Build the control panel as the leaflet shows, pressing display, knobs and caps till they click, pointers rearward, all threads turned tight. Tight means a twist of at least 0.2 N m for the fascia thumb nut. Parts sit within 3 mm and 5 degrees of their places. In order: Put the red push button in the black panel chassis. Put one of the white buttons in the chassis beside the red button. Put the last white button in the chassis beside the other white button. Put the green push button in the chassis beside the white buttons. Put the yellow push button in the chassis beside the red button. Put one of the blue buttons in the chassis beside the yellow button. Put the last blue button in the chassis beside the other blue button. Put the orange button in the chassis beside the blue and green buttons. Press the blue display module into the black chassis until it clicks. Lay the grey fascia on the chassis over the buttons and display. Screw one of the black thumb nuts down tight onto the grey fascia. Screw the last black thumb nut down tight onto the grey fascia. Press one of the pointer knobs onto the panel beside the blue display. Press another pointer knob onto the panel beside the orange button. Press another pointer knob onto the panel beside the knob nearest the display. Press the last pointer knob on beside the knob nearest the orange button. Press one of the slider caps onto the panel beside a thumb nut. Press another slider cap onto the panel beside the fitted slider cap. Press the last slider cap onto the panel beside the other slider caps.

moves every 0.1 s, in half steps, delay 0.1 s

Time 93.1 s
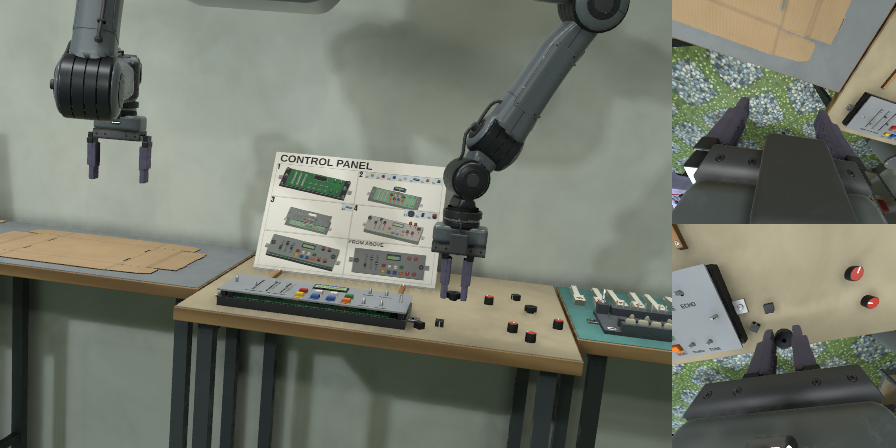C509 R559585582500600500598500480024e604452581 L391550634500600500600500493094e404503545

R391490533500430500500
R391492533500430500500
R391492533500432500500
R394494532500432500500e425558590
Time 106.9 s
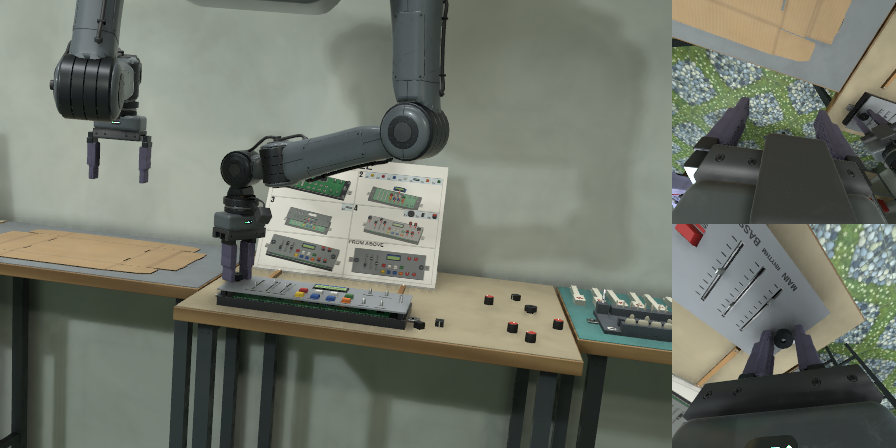C509 R457591611500600500431500427031e534511571 L391550634500600500600500493094e404503545

R499500502497392501500
R500500500499392502500
R501500498500392500500
R500500500498392499500e497490565
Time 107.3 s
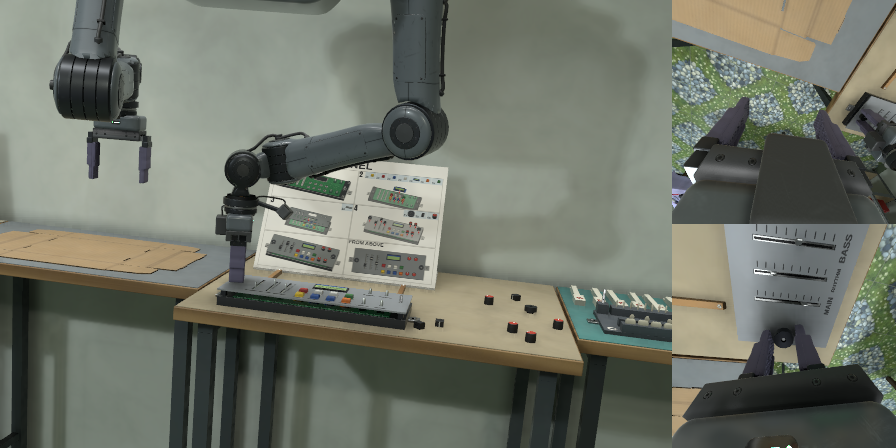C509 R457591611500600500509500400031e535510580 L391550634500600500600500493094e404503545

R497500501498392499500
R499500502500392500500
R500500500497392501500
R500498500497392501500
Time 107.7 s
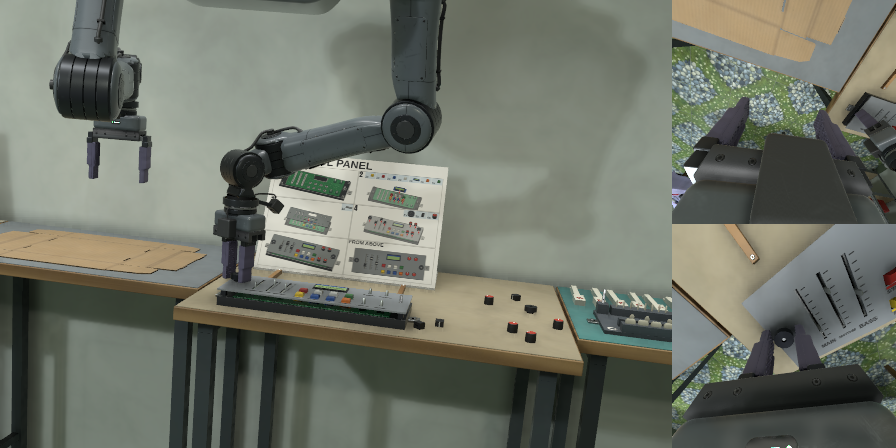C509 R457591611500600501586500449031e534507596 L391550634500600500600500493094e404503545

R499500502500392500500
R500500500500392500500
R501500498498392499500
R500500500498392499500
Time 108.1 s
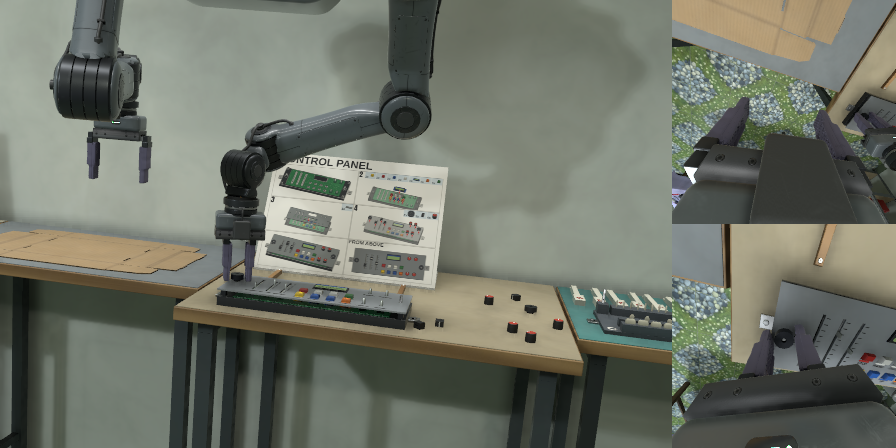C509 R457591611500600501598500521031e532501612 L391550634500600500600500493094e404503545

R500500500500392500500e480468551
R500498500499390502500
R500500500497390501500
R499500502498392499500
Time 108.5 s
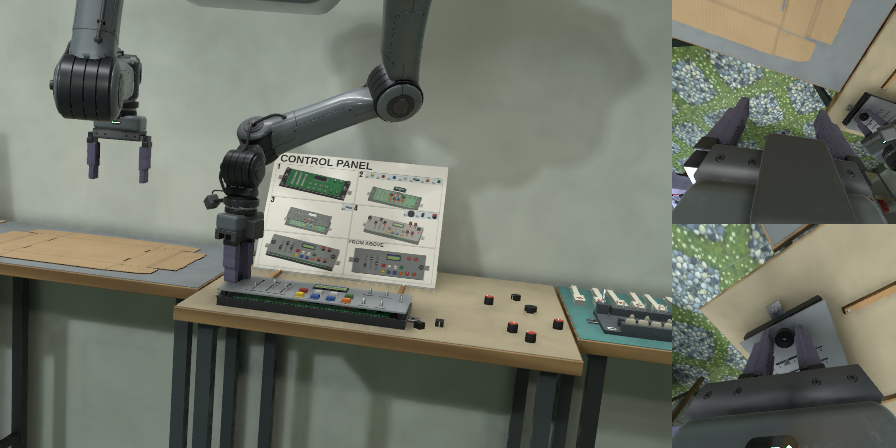C509 R458591611500600500540500592031e527493624 L391550634500600500600500493094e404503545

R498500499500392500500
R500498500500398500468
R502498501498438499500
hold
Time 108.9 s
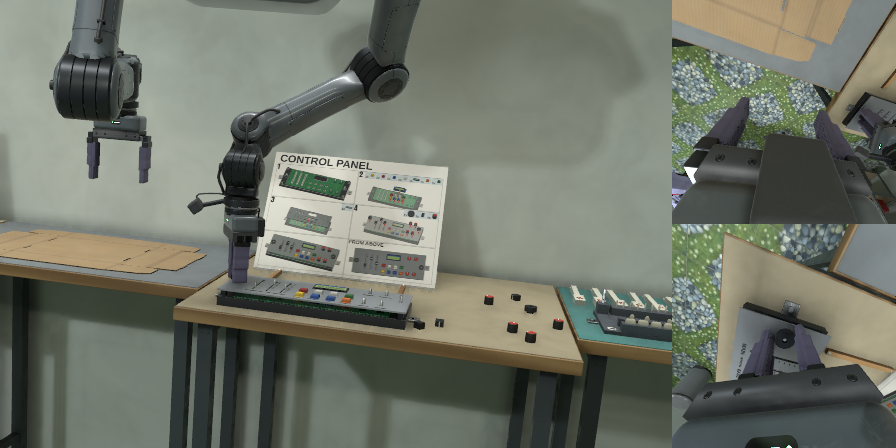C509 R458591611500600501460500592031e519484633 L391550634500600500600500493094e404503545

R499502497500498500500
hold
R500500500
hold
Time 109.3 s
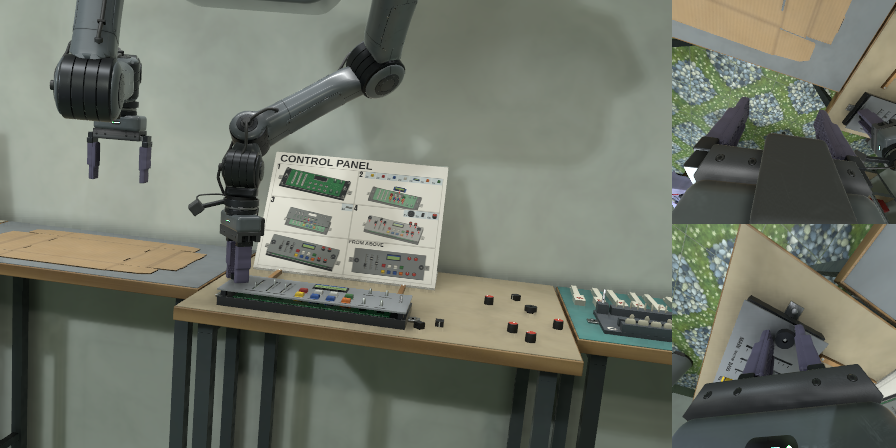C509 R458591611501600500452500588031e518483634 L391550634500600500600500493094e404503545

hold
hold
hold
hold
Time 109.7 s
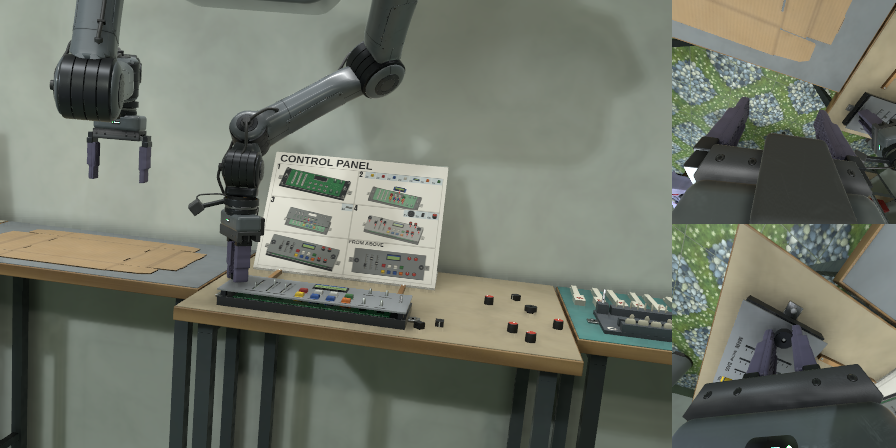C509 R458591611500600500452500588024e518483634 L391550634500600500600500493094e404503545

hold
R501500498500546500500
R499500497500594500500e537538462
R498500499500610500500
R498500499500610500500
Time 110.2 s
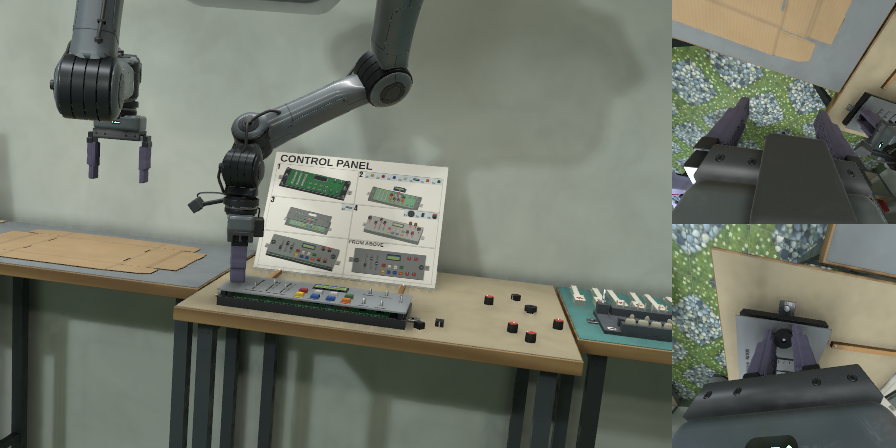C509 R458591611501600500496500600024e522487630 L391550634500600500600500493094e404503545

R498500499500610500500
R498500499502610501500
R498498499502610501500
R498498499500612500500
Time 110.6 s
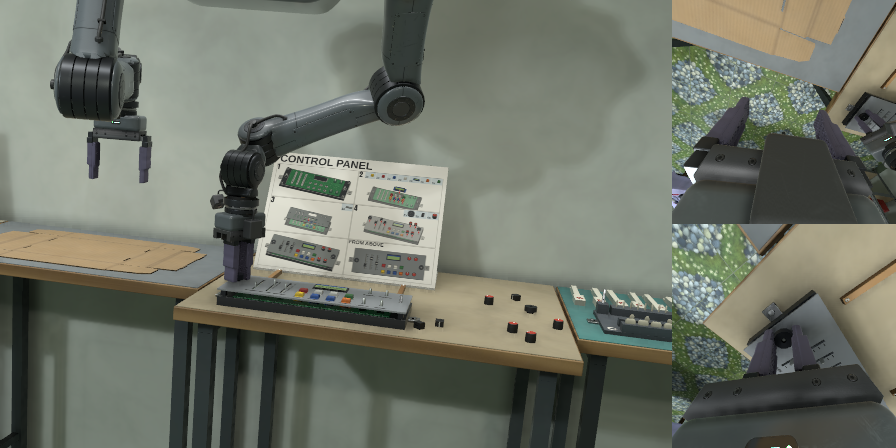C509 R458591611500600500571500570024e528495620 L391550634500600500600500493094e404503545

R498498499500612500500
R498498499500610500500e518534430
R498498499500610500500
R498498499500610500500
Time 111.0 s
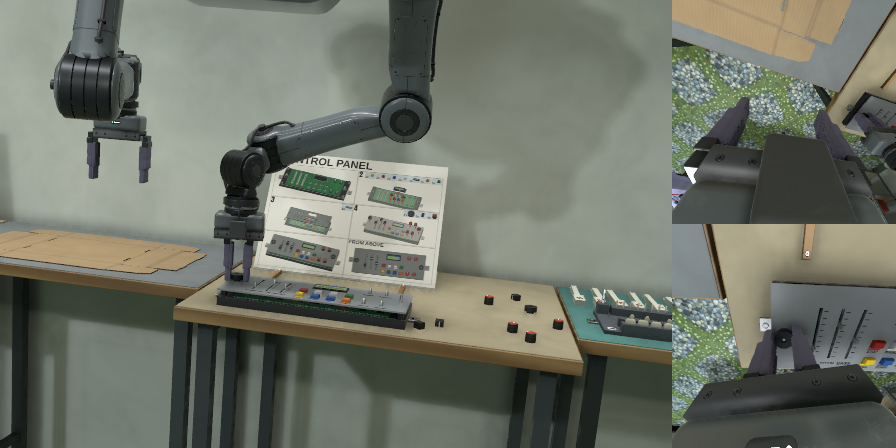C509 R457591611500600500600500493024e532503606 L391550634500600500600500493094e404503545

R500498500500610500500
R500498500500612500500
R500498500500612500500
R500498500500610500500
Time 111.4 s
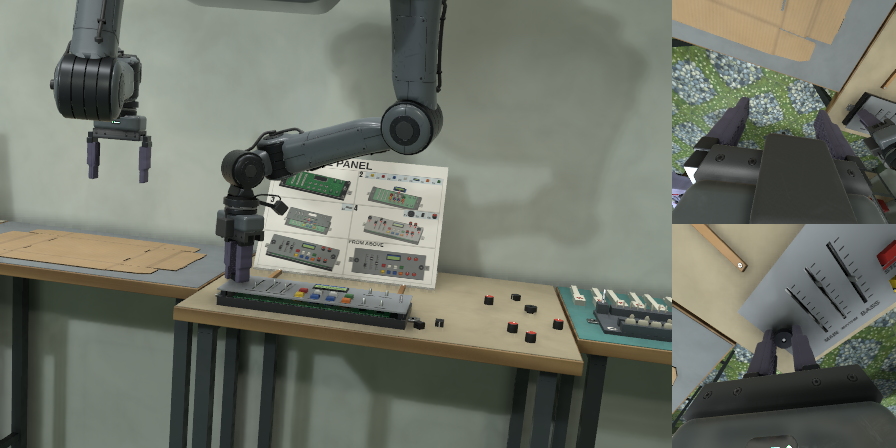C509 R457591611500600500560500420024e534508591 L391550634500600500600500493094e404503545

R501498498500610500500
R501498498500612500500
R501498498500612500500
R501498498500610500500
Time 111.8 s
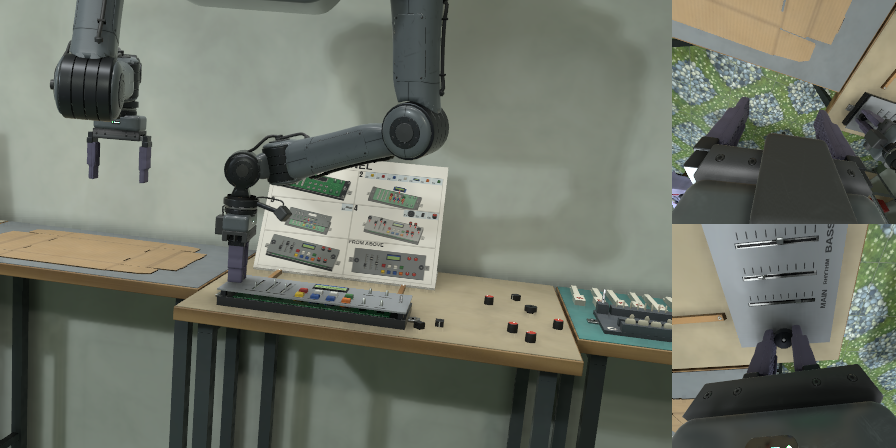C509 R457591612500600500481500402024e535510578 L391550634500600500600500493094e404503545

R501498498500610500500
R499498497500612500500
R499498497500612500500
R499498497500610500500
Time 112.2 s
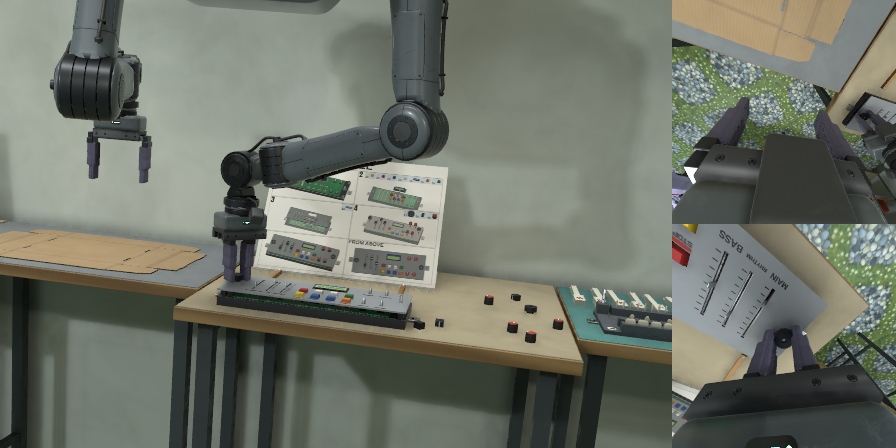C509 R458592612500600500414500450024e533510569 L391550634500600500600500493094e404503545

R499498497500610500500
R499498497500604500510
R499498497498564499507
hold
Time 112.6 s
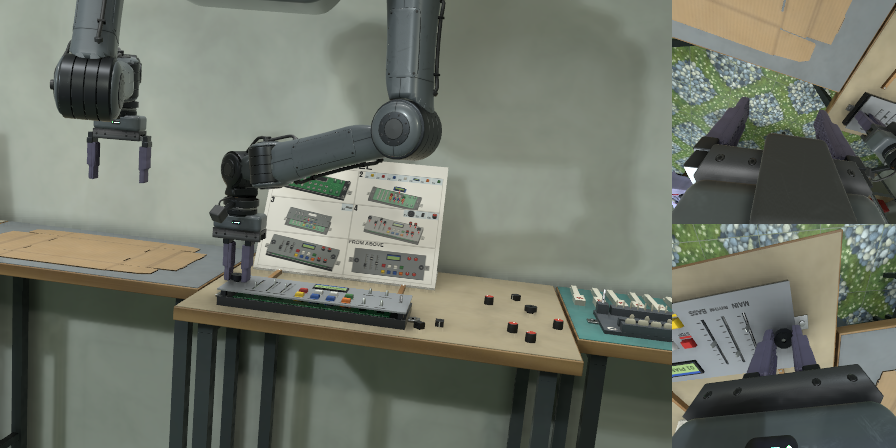C509 R458592612500600501403500524024e529510563 L391550634500600500600500493094e404503545

R500498500500504500500
R502500501500494500500
R500500500500454500500
R499500502499410502500
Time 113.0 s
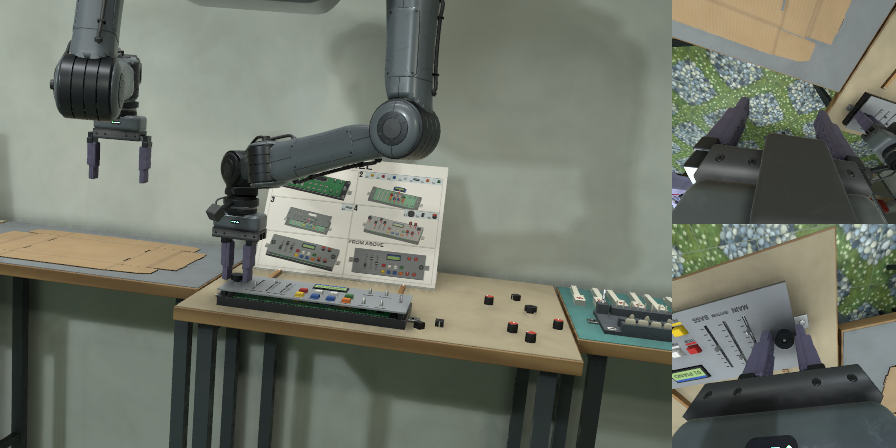C509 R458591611501600500402501521031e529510563 L391550634500600500600500493094e404503545

R501500503499392502500
R500500500500392500500
R500500500500392500500
R500500500500390500500
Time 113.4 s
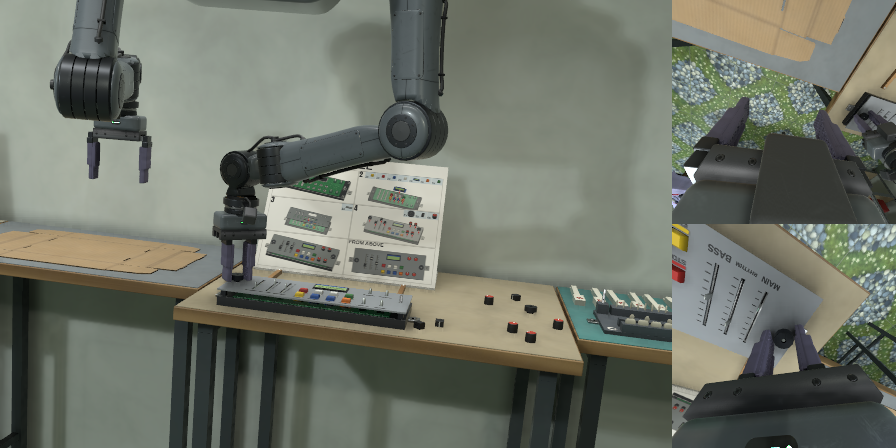C509 R458591611500600500418501443031e533510568 L391550634500600500600500493094e404503545

R500500500499392502500
R500500500497392501500
R500500500498392499500
R500500500500392500500e502496554
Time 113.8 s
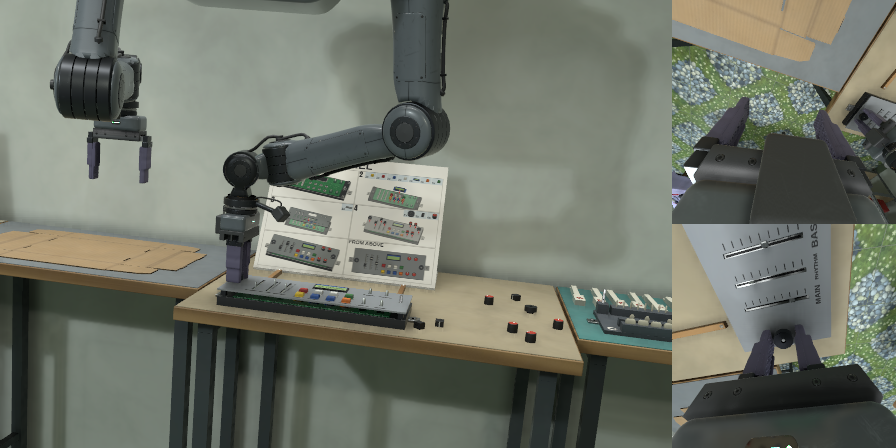C509 R458591611500600500488500401031e534510575 L391550634500600500600500493094e404503545

R500500500500392500500
R500500500498392499500
R498500499497392501500
R500500500497392501500
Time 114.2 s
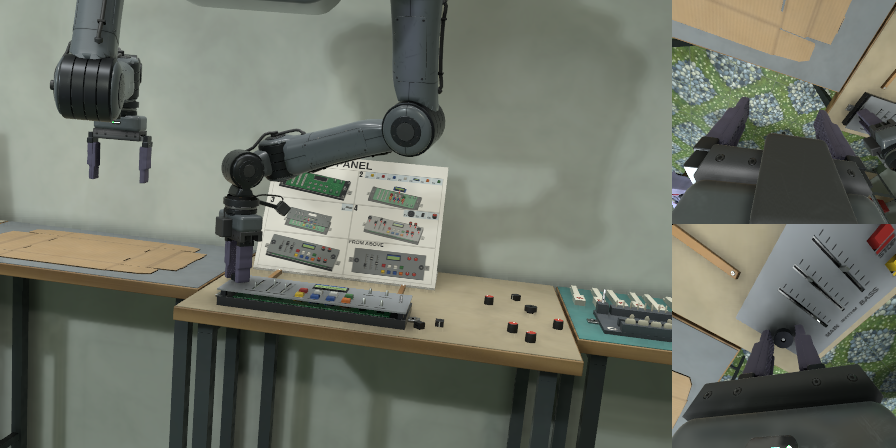C509 R457591611500600500566500425031e535509588 L391550634500600500600500493094e404503545

R502500501500392500500
R497500501500392500500
R498500499498392499500
R500500500498392499500
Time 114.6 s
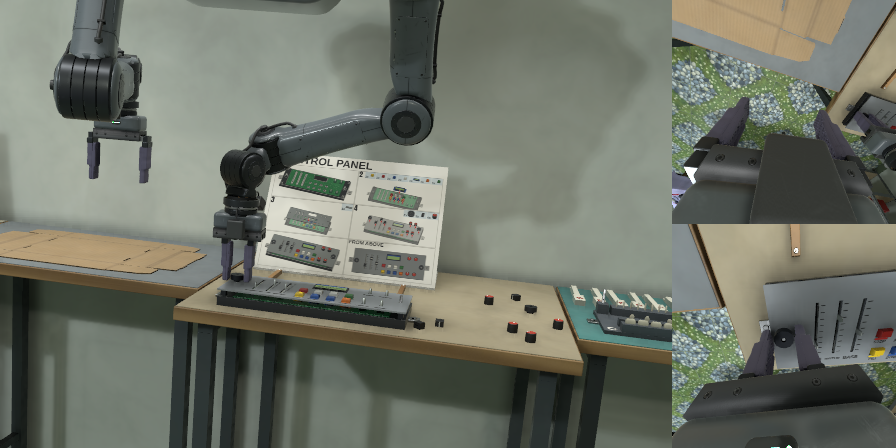C509 R457591611500600501600500500031e533504604 L391550634500600500600500493094e404503545

R502500501499392502500
R500498500499392502500
R500500500498392499500
R498500499498390499500
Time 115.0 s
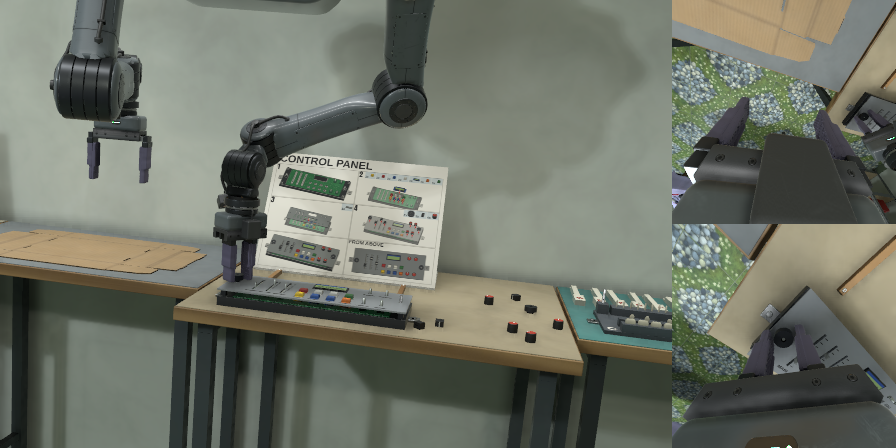C509 R458591611500600500574500567031e530497618 L391550634500600500600500493094e404503545

R500500500500392500500
R500498500500392500500
R500498500498390499500e470464538
R499500502497398501468
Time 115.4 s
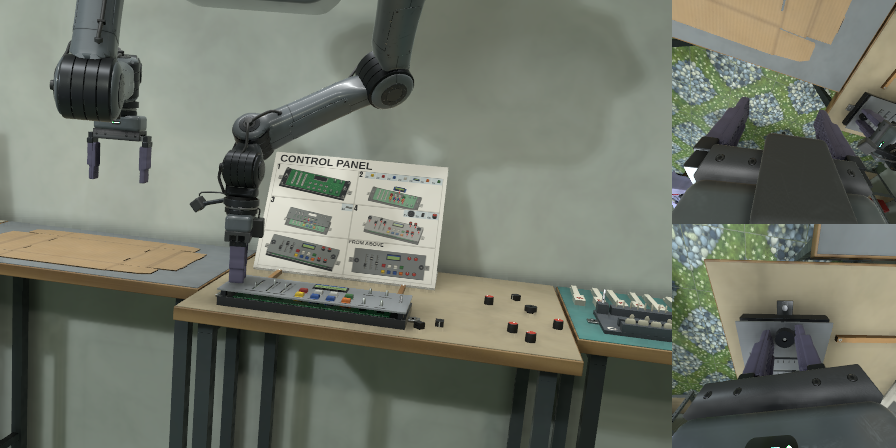C509 R458591611500600501488499599031e523488630 L391550634500600500600500493094e404503545

R500500500499438502500
R500500500500480500500
hold
hold
